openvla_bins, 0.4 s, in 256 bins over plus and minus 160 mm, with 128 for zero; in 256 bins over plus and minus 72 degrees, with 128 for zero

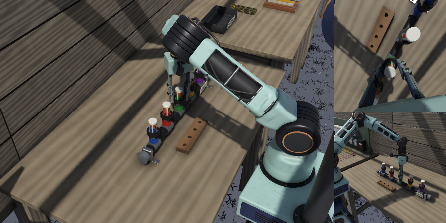R 44 -61 1436, 1 76 65, -96 19 -21, 44. Base. Camera 1004, -1 -76 -65

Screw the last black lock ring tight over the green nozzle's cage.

129 127 128 129 139 137 73 128 128 128
